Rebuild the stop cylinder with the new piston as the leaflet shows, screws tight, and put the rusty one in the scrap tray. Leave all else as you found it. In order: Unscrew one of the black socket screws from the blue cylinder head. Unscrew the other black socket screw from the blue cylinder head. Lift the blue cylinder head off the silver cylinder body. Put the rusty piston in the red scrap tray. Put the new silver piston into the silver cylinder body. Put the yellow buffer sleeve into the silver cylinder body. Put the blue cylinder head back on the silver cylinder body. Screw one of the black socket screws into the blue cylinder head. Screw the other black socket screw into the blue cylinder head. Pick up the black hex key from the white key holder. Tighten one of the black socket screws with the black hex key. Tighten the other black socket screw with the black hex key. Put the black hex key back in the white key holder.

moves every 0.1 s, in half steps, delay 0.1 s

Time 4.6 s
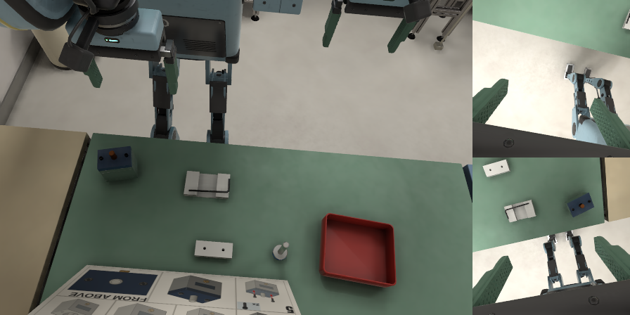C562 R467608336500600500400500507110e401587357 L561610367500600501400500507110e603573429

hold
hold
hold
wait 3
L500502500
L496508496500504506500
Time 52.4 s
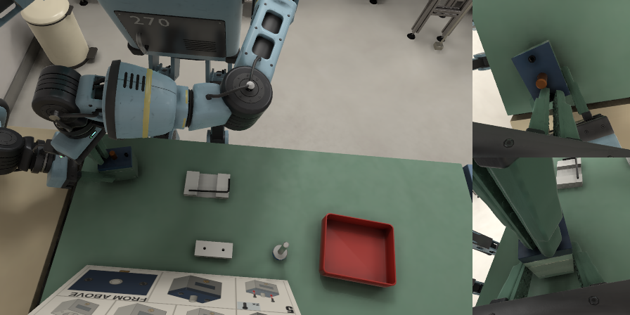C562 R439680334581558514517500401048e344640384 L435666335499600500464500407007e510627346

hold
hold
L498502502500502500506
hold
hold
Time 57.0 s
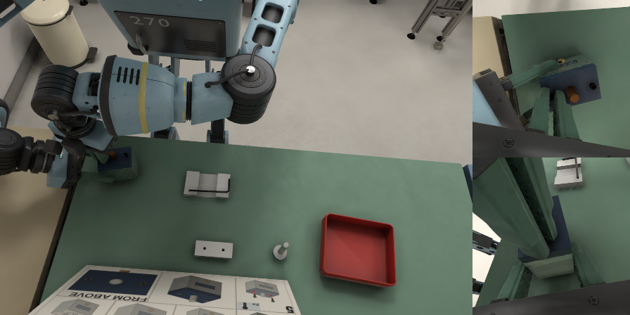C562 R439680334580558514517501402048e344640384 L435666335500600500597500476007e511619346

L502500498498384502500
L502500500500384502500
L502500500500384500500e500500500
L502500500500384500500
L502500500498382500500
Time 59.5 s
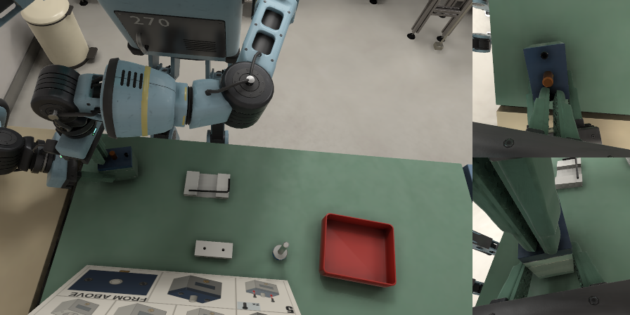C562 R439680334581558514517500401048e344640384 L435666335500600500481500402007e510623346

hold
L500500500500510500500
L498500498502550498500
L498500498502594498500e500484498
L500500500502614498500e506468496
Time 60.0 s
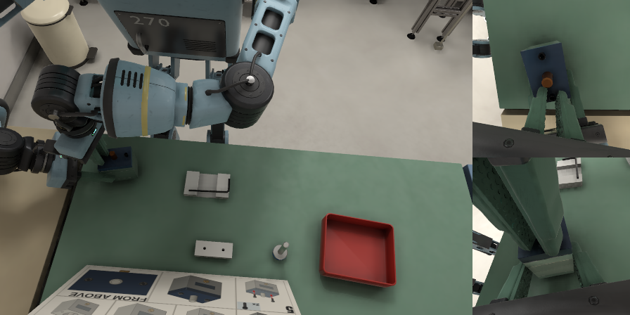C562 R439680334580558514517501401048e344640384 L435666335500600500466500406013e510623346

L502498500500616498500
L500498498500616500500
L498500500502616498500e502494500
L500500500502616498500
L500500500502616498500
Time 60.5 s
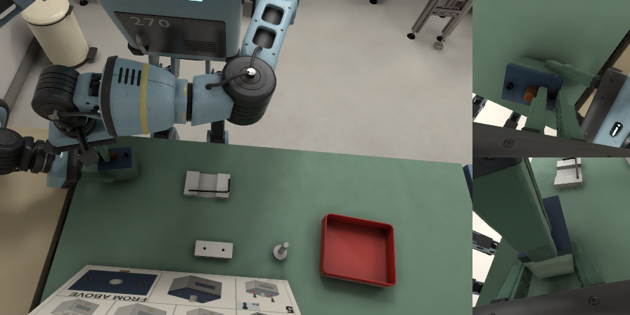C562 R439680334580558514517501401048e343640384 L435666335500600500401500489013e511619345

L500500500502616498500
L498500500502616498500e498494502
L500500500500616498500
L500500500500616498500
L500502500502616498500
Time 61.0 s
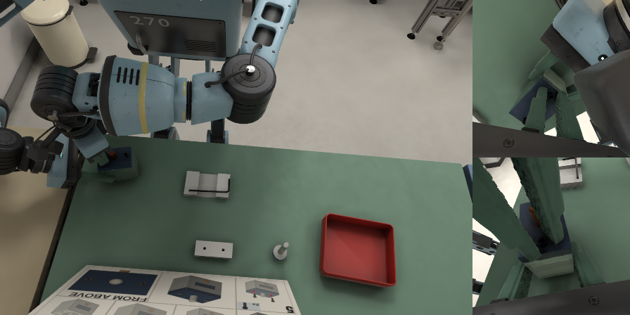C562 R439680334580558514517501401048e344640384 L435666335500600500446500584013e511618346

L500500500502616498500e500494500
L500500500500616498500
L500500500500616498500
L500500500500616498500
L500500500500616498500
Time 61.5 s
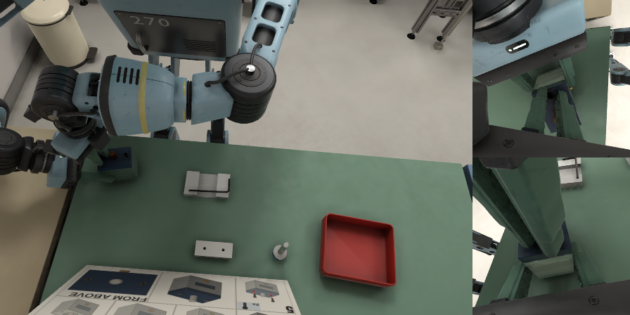C562 R439680334580558514517501401048e344640384 L435666335500600500551500586013e511618346

L500500500502616498500e500494500
L500500500502616498500
L500500500500616498500
L500500500500618498500
L500500500502616498500e500496500
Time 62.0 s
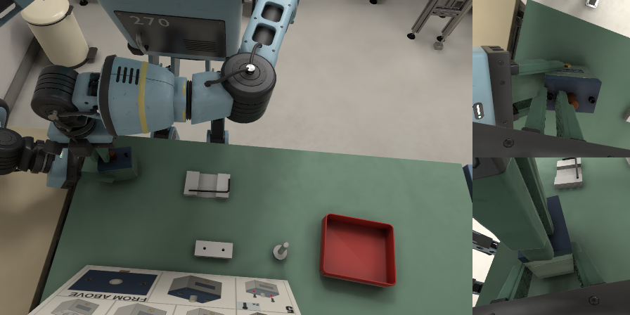C562 R439680334580558514517501401048e344640384 L435666335500600500600500492013e511618346

L500500500502616498500
L500500500502616498500
L500500500502608498500
L498500500500566500500
L500500500500522500493
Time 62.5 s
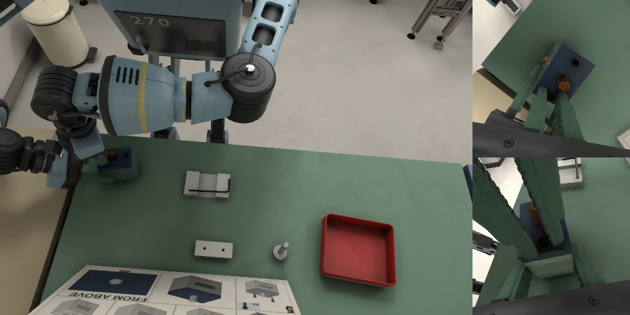C562 R439680334580558514517501401048e344640384 L435666335500600500539500408013e511618346

L500500500500504500500
hold
hold
hold
L500500500
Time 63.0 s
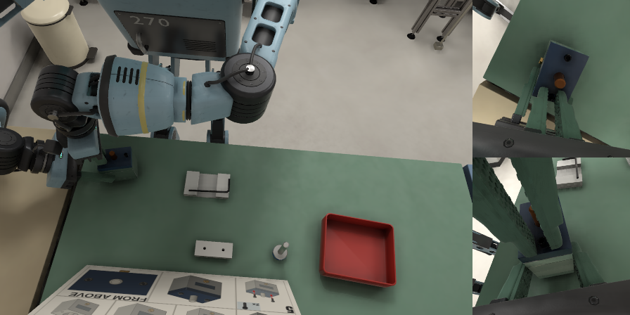C562 R439680334580558514517501401048e344640384 L435666335500600500529500404008e511618346

L500500500500492500500
L500500500500450500500e500494500
L500500500500406502500
L500500500498386502500
L500500500498384502500e500498500
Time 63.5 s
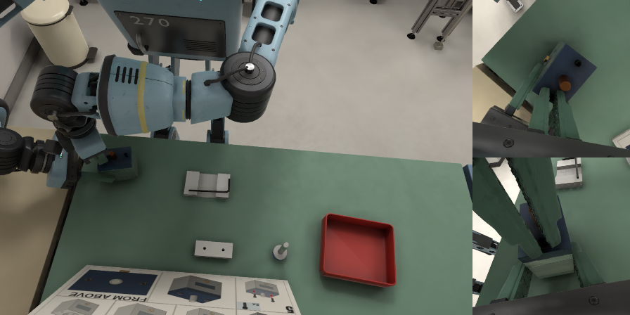C562 R439680334580558514517501401048e344640384 L435666335500600500562500421007e511617346

L500500500498384502500
L500500500498384502500
L502500500500384502500e500498498
L502500500500384502500
L502500500498384500500
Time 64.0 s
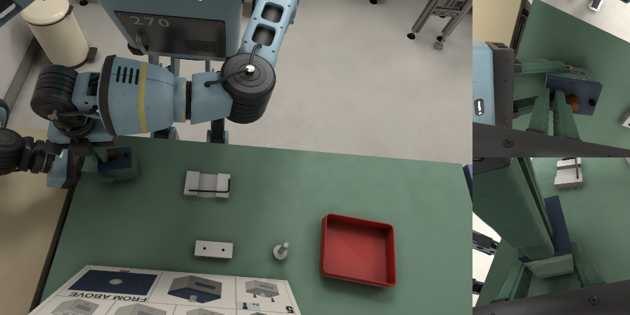C562 R439680334580558514517501402048e344640384 L435666335500600500598500521007e511618345

L502500498498386500500e500500502
L502500500500382502500
L502500500500384502500e502500500
L502502500498384500500
L502500500498384500500
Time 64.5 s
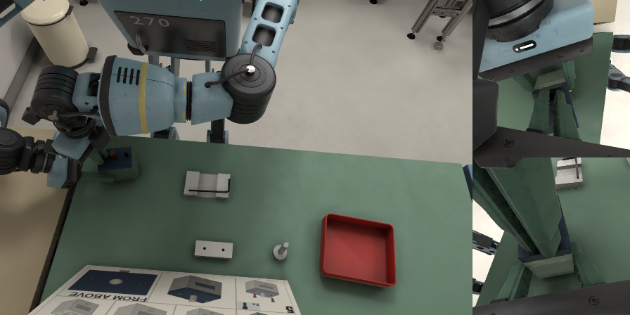C562 R439680334580558514517501402048e344640384 L435666335499600500524500597007e511618346

L502500500500384502500e502500500
L502500500500384502500
L502500502500384502500
L502502502500384502500e500500498
L502502502500384500500
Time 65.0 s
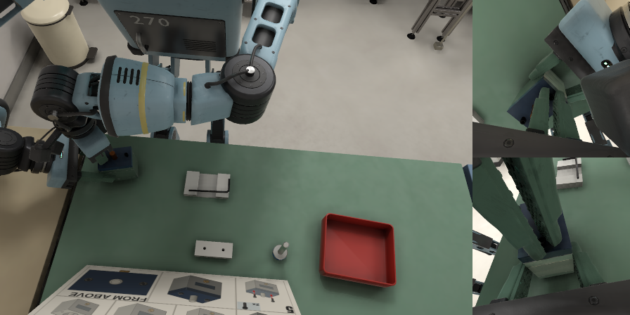C562 R439680334580558514517501402048e344640384 L435666335500600500424500565007e511619346

L502502502500382500500
L500502502500382502500e500502500
L500502502500384502500
L500502502500386502500
L500502502498384502500e500502500
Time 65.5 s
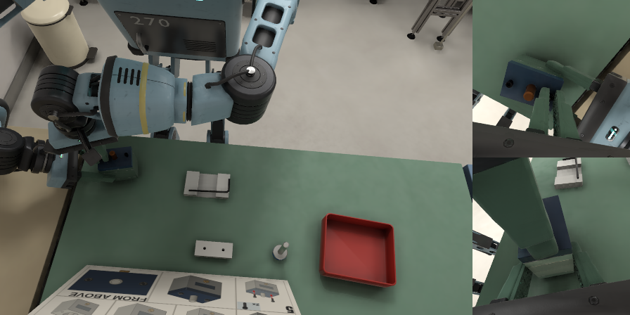C562 R439680334580558514517501401048e344640384 L435666335500600500408500460007e511619346

L500502502498384502500
L500502502500392502500
L500502502500434500500
L500502502500476500500
hold
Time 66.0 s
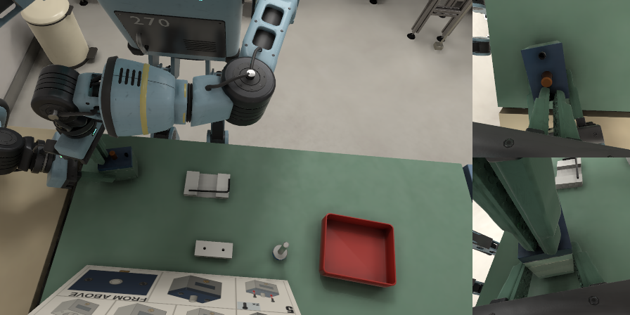C562 R439680334581558514517501401048e344640384 L435666335500600500479500402007e511620346

hold
L498502500502502500506
hold
hold
L500500500
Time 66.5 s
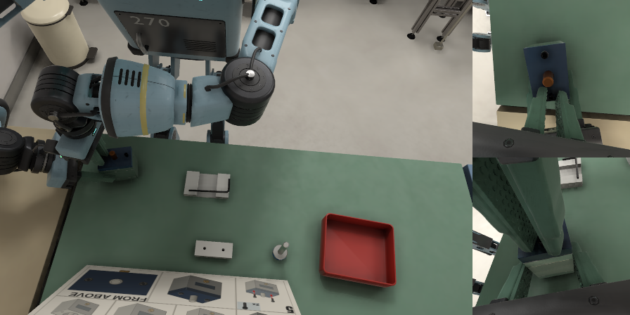C562 R439680334580558514517501401048e344640384 L435666335500600500481500402013e511621346

L500500500500508500500e502490500
L500500500500550500500
L500498500500594498500
L500500500500612498500
L500500500502616498500
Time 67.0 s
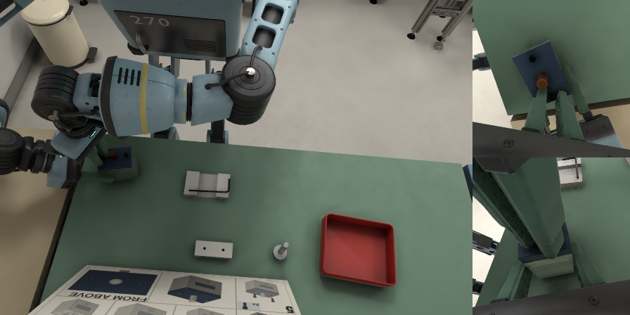C562 R439680334580558514517501401048e344640384 L435666335500600500446500416013e511619346

L500500500502616498500e500494498
L500500500502616498500
L500500500500616498500
L500498498500616498500
L500500500502616498500e500494500
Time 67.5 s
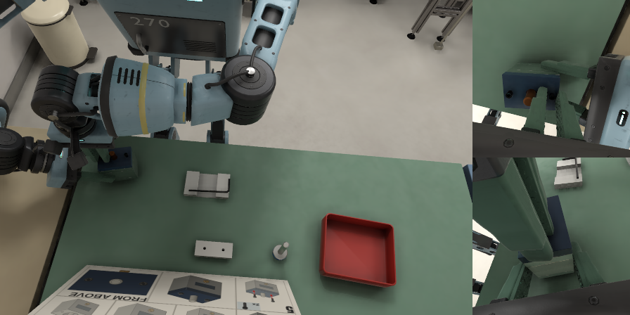C562 R439680334580558514517501401048e343640384 L435666335500600500401500511013e511619345

L500500500502618498500
L500500500502616498500
L500502500502614498500
L500500500500616498500e500494500
L500500500500616498500
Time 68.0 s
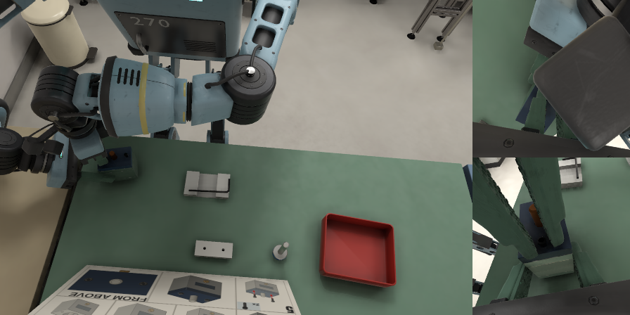C562 R439680334580558514517501401048e344640384 L435666335500600501466499594013e511619345

L500500500500614498500
L498500500502616498500
L500500500502616498500e500494500
L500500500502616498500
L500500500500616498500
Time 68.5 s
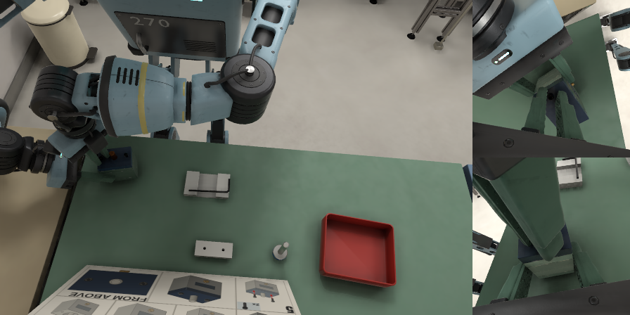C562 R439680334580558514517501401048e344640384 L435666335500600501569499572013e511618345

L500500500502616498500
L500500500502616498500e502496500
L500500500502618500500
L500500500502616500500
L500500500500616498500
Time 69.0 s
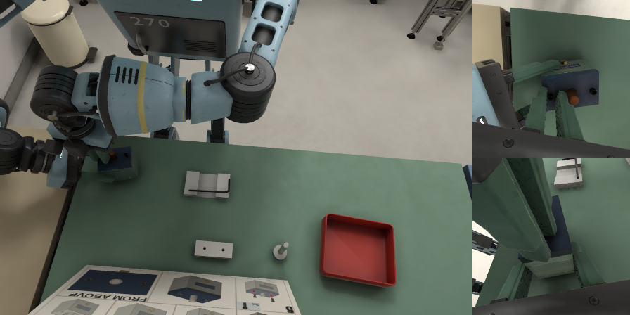C562 R439680334580558514517501401048e344640384 L435666335500600501595500469013e511617345

L500500500500616498500e500494500
L500500500502606498500
L500500500502566500500
L498500500500522500493
hold
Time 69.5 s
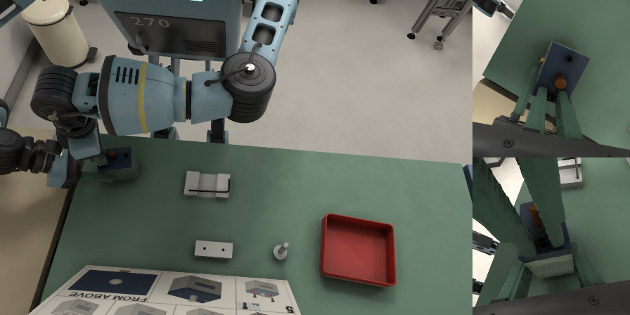C562 R439680334580558514517501401048e344640384 L435666335500600501530500405013e511617345

L500500500
hold
L500500500500492500500
L500500500500450502500
L500500500500406502500e500498500
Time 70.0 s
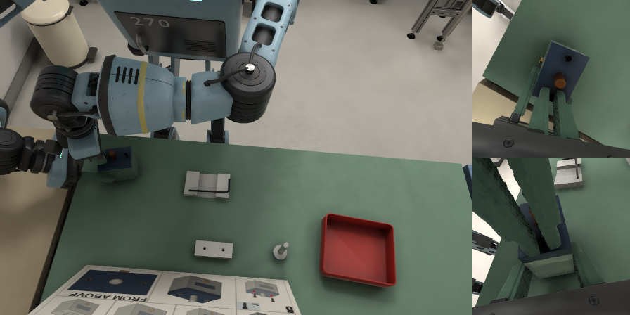C562 R439680334580558514517501401048e344640384 L435666335500600500537500407008e511617345

L500500500498388502500
L500500500498384500500
L500500500500384502500e500498500
L500500500498384502500
L502500500498384500500
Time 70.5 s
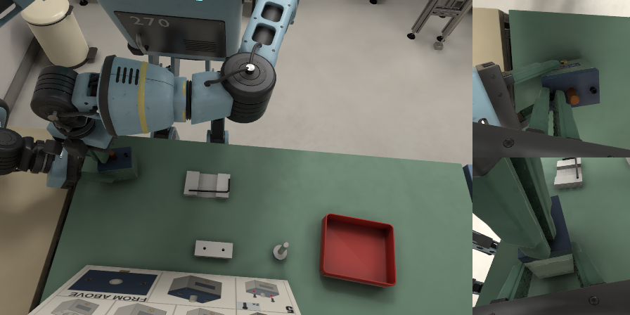C562 R439680334580558514517501401048e344640384 L435666335500600501599500487008e511617346

L502500500500384500500e500500500
L502500500498384502500
L502500500498384502500
L502500500500384500500e500500500
L502502500500384500500
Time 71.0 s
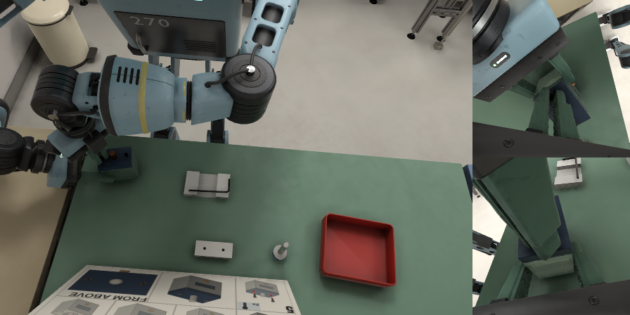C562 R439680334580558514517501401048e344640384 L435666335499600500555500584008e511618345

L502502500498384500500
L502502500500384500500e500498502
L502502500500384502500
L502502500498384502500
L502502502500382500500e500502500
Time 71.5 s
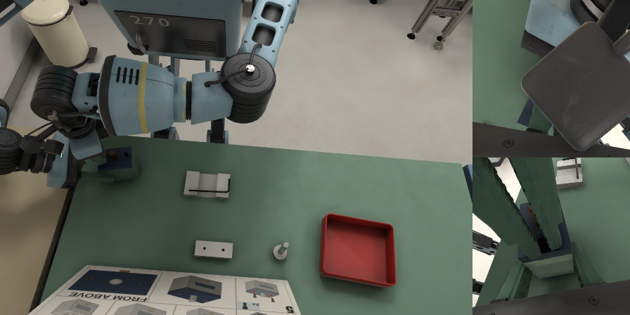C562 R439680334580558514517501401048e344640384 L435666335499600500449500586008e511618346

L502502502500384500500
L502502502500386500500
L502502502500384502500e500500498
L500502502500382502500
L500502502498384500500
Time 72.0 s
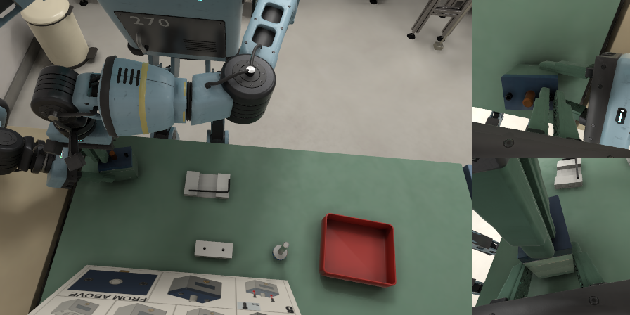C562 R439680334580558514517501401048e344640384 L435666335500600500400500492007e511618346

L500502502498384500500e498502502
L500502502500384502500
L500502502500384502500
L500502502500392502500e500500498
L500502502500434502500
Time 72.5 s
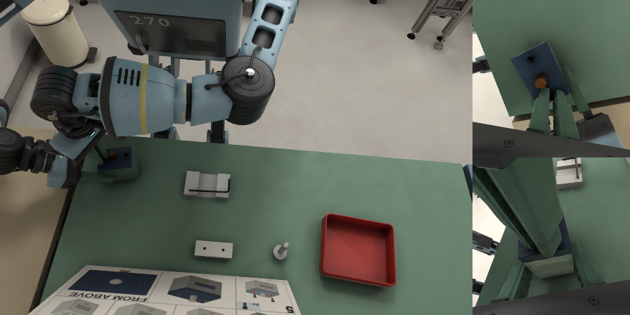C562 R439680334581558514517501401048e344640384 L435666335500600500462500407007e511620346

L500502502500478500500
hold
hold
L500502500500502500506
hold
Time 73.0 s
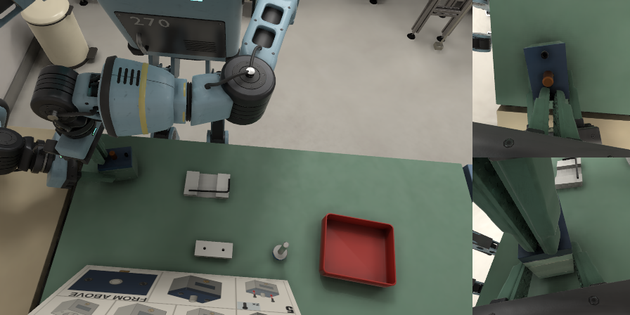C562 R439680334581558514517501401048e343640384 L435666335500600500481500402008e511619346

hold
hold
L500500500500508500500
L500500500500550498500
L500500500502594498500
L500500500502612498500
